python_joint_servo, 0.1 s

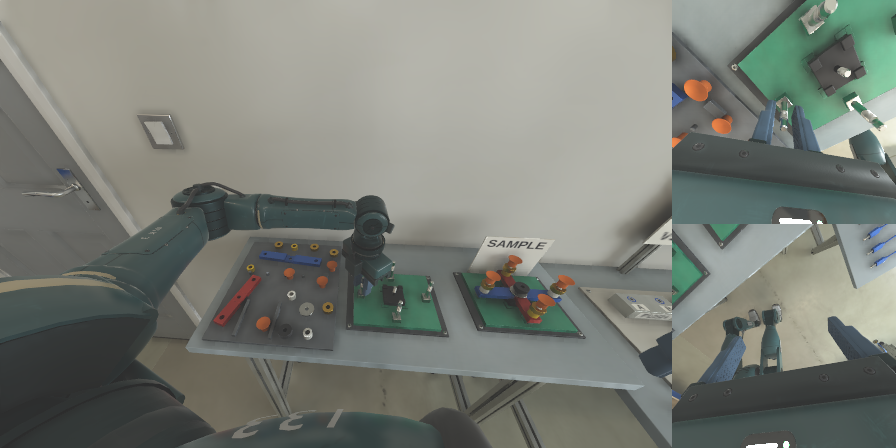R joints 108 71 -83 126 -70 106 -121, 331 -279 258, 0 0 -100, 0 -100 0, 110. L joints 76 35 -86 102 78 -89 37, 446 122 56, 1 1 -100, -49 -87 -1, 23. Torso joints 413. Base. Camera 108 36 505, 72 33 -61, 42 -91 0
right.servo_j([1.891, 1.232, -1.451, 2.200, -1.227, 1.842, -2.118])
right.gripper.move(0.110)
left.servo_j([1.334, 0.603, -1.507, 1.775, 1.356, -1.545, 0.654])
left.gripper.move(0.023)
torso.move(0.413)
base.move(0.000, 0.000, 0.000)

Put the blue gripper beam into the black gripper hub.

left.servo_j([1.391, 0.616, -1.462, 1.799, 1.420, -1.612, 0.626])
